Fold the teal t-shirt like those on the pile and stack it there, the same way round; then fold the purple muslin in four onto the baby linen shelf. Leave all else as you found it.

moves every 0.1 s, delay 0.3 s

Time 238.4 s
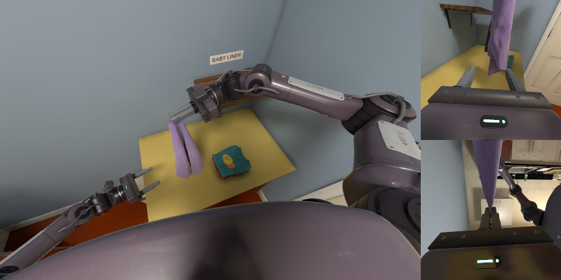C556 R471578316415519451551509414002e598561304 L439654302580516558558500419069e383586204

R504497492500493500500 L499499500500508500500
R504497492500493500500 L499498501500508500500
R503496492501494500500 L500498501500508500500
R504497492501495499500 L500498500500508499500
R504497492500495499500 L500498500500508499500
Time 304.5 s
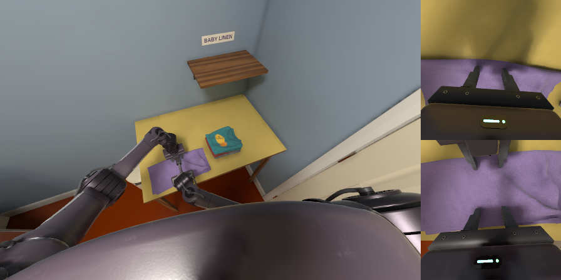C556 R461697317480587545591500541048e547623252 L450698343498600505591500541050e425602272

hold
R501501499500500500503
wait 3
R501502500500500500497 L500502498
R501502500500500500492 L500502498500500500493
hold
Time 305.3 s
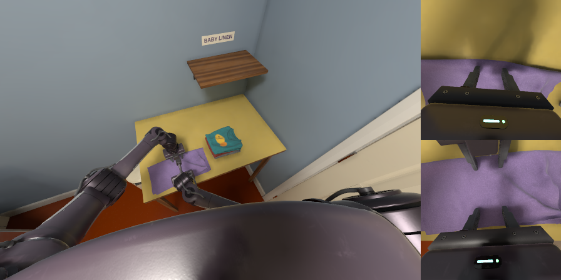C556 R461697317479587545591500541051e547623252 L450698343498600505591500541050e425602273

R501502499
hold
hold
hold
R501502499500500500494 L500503498500500500493
hold
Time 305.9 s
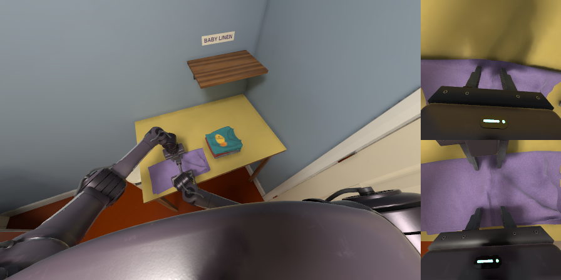C556 R461697317479587545591500541043e547623252 L450698343498600505591500541043e425602273

L501502498
hold
R502502499499500500493 L501502498500500500494
hold
L500503498
R501503499
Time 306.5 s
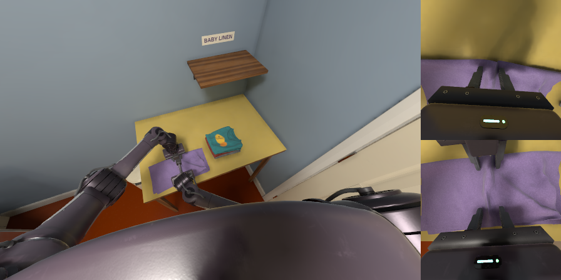C556 R461697317479587546591500541031e547623252 L450698343498600505591500541031e425602273

R501503499500500499494 L500502498500499500493
hold
R502502498
R502503498
R501503499500500500493 L500503498500500500494
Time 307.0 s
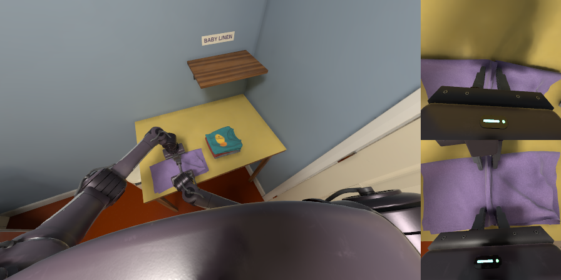C556 R461697317480587545591500541024e547623252 L450698343498600505591500542024e425602273

hold
R502503499500500500494 L501502499500500500493
hold
R502503499499500499495 L500502499500500500496
R502503498
L500502498500500501495
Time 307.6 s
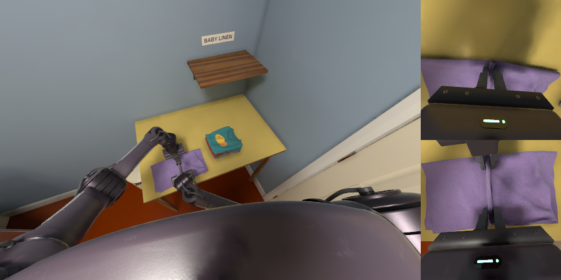C556 R461697317479586546591500541013e547623252 L449698343498600505591500542012e425602273

L500502499500500501495
hold
hold
hold
R502504499
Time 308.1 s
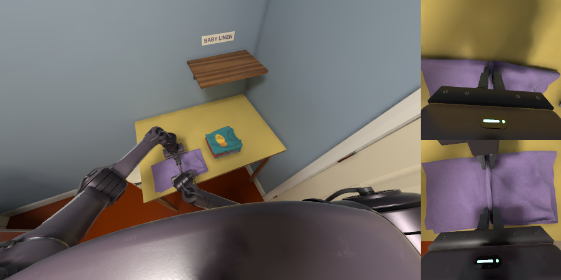C556 R461697317479587546591500541009e547623252 L449698343498600504591500541009e425602273

hold
hold
R502503498
hold
R502503499
hold
hold
hold
hold
R502504499
hold
R502503499
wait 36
R502501499 L500499498
R502495499e500491500 L500493498e501492500
R502485499500500500500e500482500 L501484499e501482501
R501478498e500478500 L501477499e501478501
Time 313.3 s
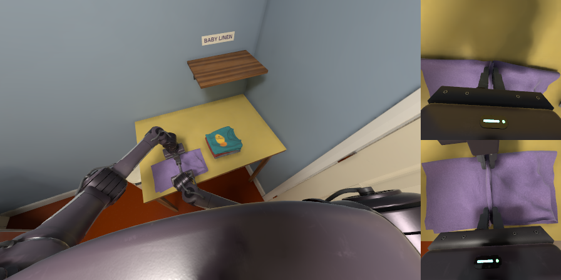C556 R461697317479587545591500541009e547623252 L449698343498600504591500541009e425602273

R501478498e499479500 L501477498e501478501
R501482499e498480501 L501482498e503479502
R501490500e498488501 L501490499e504487503
Le503495502
hold
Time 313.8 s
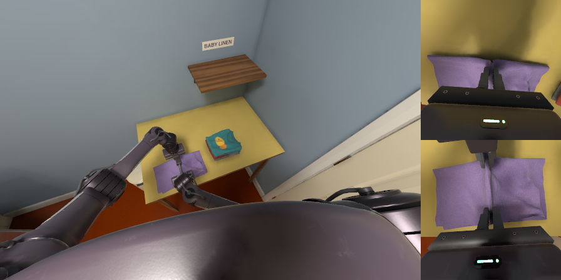C556 R461697317479587545591500541008e547622251 L449698343498600505591500542009e425601272

R500499499
hold
hold
Le503503498
L501499499e505509492
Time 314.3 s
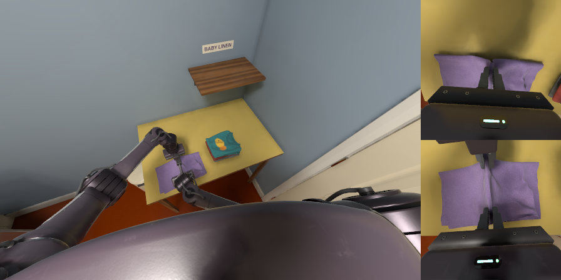C556 R461698317480587545591500541008e547623251 L450699343498600504591500542009e426602272

Le507512489
Le508511488
Le509511488
Le510511488
L501499499501500500500e510510488
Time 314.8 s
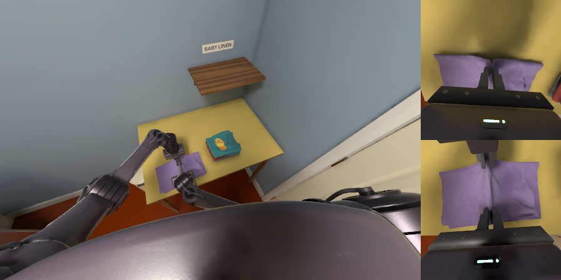C556 R461698317480587545591500541008e547623251 L450698343498600504591500542009e428607267

Le510509489
Le512509490
Le512508491
Le512507492
Le513506493
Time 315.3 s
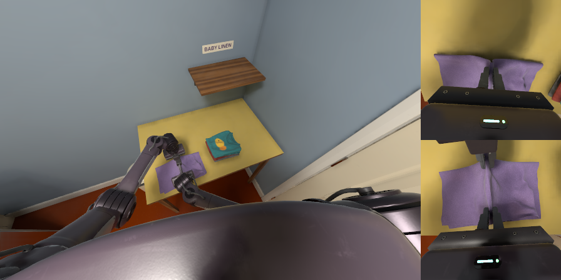C556 R461698317480587545591500541008e547623251 L450699343498600505591500542009e432612261

Re503500507 Le511504495
Re510499519
Re514497528
Re513494531
Re511492531
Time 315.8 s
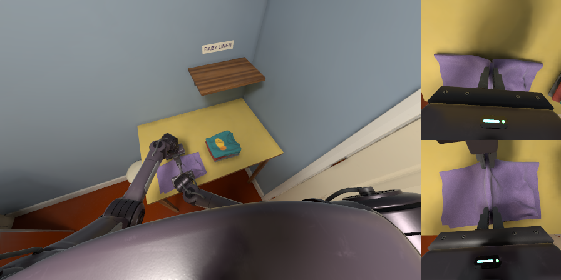C556 R461698317479587545591500541008e549623255 L450698343498600505591500542009e439616256

Re508490530
Re506489529
Re503488529
Re500487528
Re497486526
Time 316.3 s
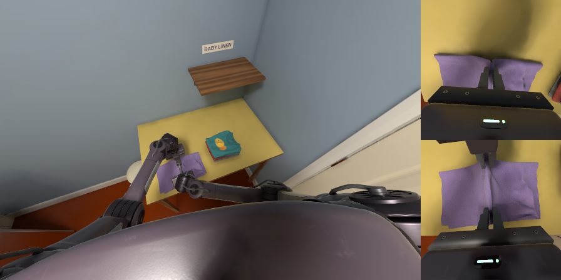C556 R461698317480587546591500541008e554620269 L450698343498600505591500542009e438616255

Re495484525
Re493483525
Re490482524
Re487481523
Re485480521
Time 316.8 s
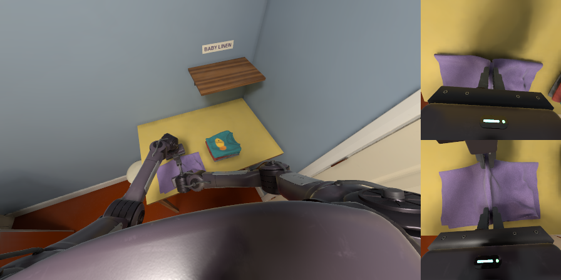C556 R461698317479587546591500541008e554612284 L450699343498600505591500542009e438616255

R500495499e490486515 L500496499
R500490499500500500500e499493508 L501491499
R500486498e504497503 L501487499
R501485499 L502485498
R501485499 L501485498
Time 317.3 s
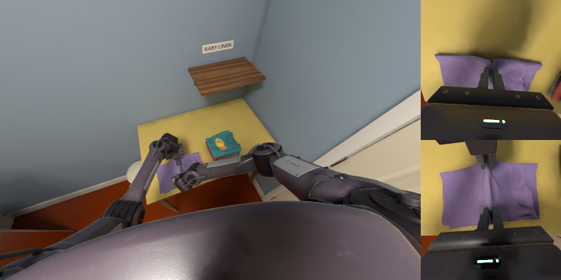C556 R461696316479587545591500542008e549602296 L450697343498600505591500542009e439617254

R500485499500499500500 L500485499
R500484500 L500484500499499500500
R501483500500499500500 L500483499
R501482500 L500481499500499500500
R501481500500499501500 L500481498500499500500
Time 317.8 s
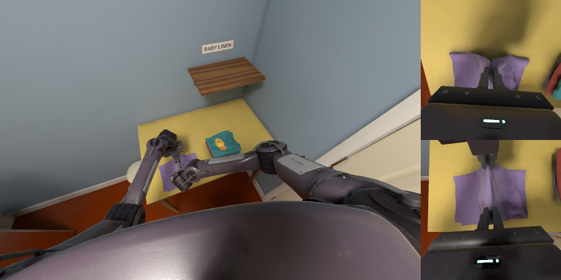C556 R461688317479587545591500542008e552601297 L450689343498600504591500542009e440618253

R501481499e505496504 L500481499500498500500
R501480500500498500500 L500480499
R502480501501497499500 L499479499500498500500
R503480501501497499500 L499479499500496500500
R503479501500495499500 L499479499500494500500
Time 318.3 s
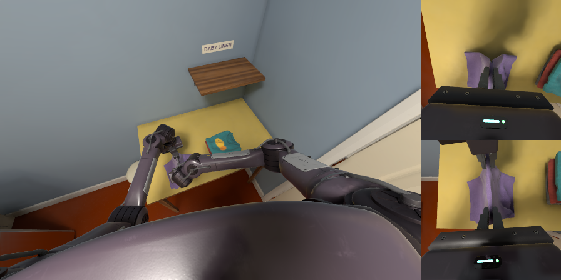C556 R461677317477587544589501545008e556600299 L449678343498600504590500544009e442618251

R505478503500493499500 L499478500501493499500
R507478504501491499500 L499478500501491498500
R507477505501490498500e510489509 L499478500501490498500
R508477506501489498500 L499477500501489499500
R508477508502489498500 L499477500501489499500
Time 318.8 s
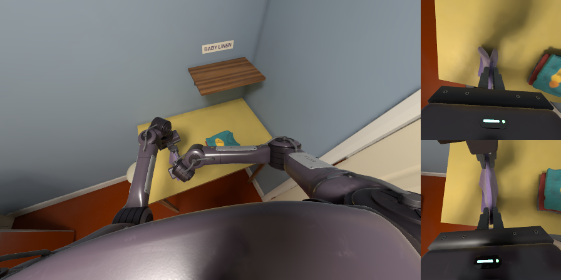C556 R463666319474587543584499555008e561598300 L448667343500600505584497555009e446619251

R509478508502489498500 L500477500502489498500
R509477508502489498500 L500476501502488498500
R509476510502488498500 L502476502502488498500
R511476512502488497500 L503476504503488498500
R512477514503487497495e514480509 L504477504503487498500
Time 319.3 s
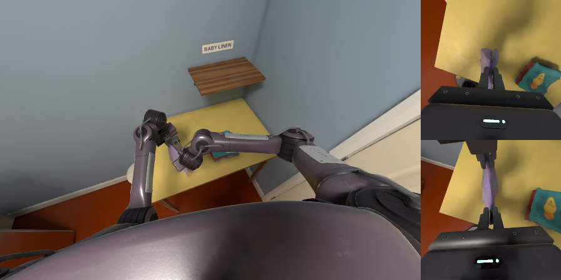C556 R468654323468586539570494571008e567592304 L448655343501600508570493571009e449619251

R512477516504486498500 L505476505503487497500
R514477517504487498500 L506476505503487497500
R515476517504487498500 L507477506504486498500
R514477518504486497500 L508478506504486498500
R513478519504486498500 L508479506504486498500
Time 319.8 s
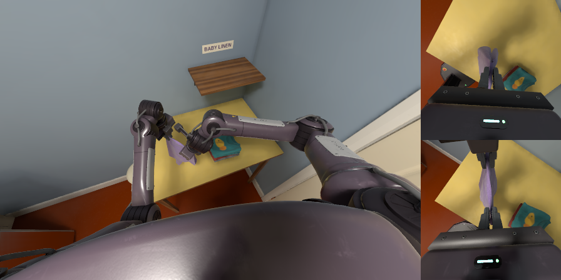C556 R474642331463586536551487585005e574584307 L450643346504599514552486584008e451618252

R513479520504487499500 L508479507504487499500
R513481519504487499500 L508480507504487499500
R512482519504487499500 L509481507504487499500
R512482518503488499500 L509482506504488499500
R511483518503488499500 L509483506504488499500
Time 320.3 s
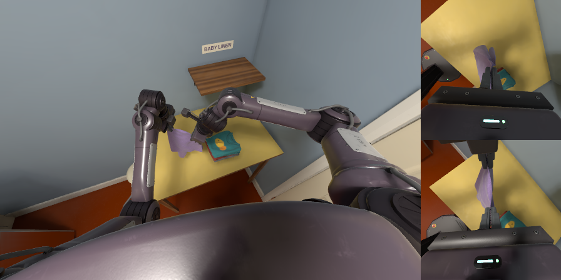C556 R482629343457584531525478594002e585573307 L455630351502597523525478594003e449616256

R510483518504488499500 L508484506503488499500
R510485518503489500500 L508485507503489500500
R510486518503489500500 L509486507503489500500
R510486518503489500500 L510486507503489499500
R510487517503490500500 L510487507503490500500
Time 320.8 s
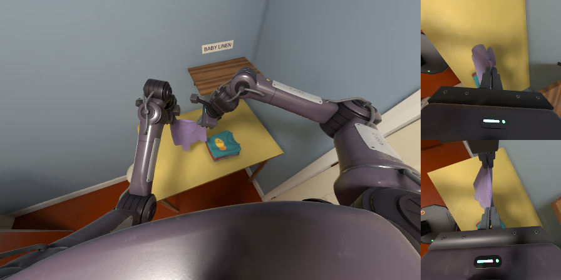C556 R488620354451583526502472596002e590567307 L460621355496596529502471596003e446613261

R509488517503491500500 L510488507502491500500
R509489516502491500500 L509488507502491500500
R508489515502491500500e496487505 L509489507503491500500
R507490515502491500500e496484505 L508490507503491500500
R507490515503492500500 L508491507502492500500
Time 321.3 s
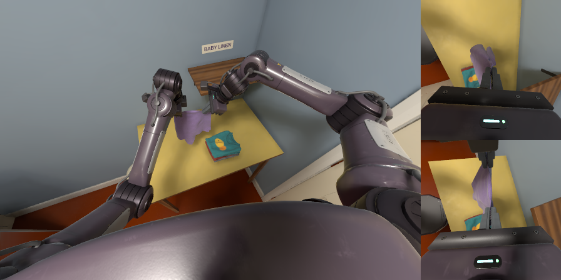C556 R494614364446582520484467593002e591563307 L466614360491594532484467593003e444608268

R506491513502493500500 L508491506502493500500
R506492512502493500500 L508492505502493500500
R506492511502494500500 L507492505502493500500
R503495507501496500500 L504494503501496501500
L501497500
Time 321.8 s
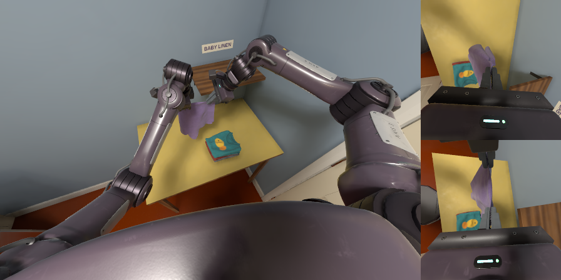C557 R498609373443581514470463588002e589557309 L471610364485593534470463588003e444603274

hold
R500499497500500500500
hold
hold
hold
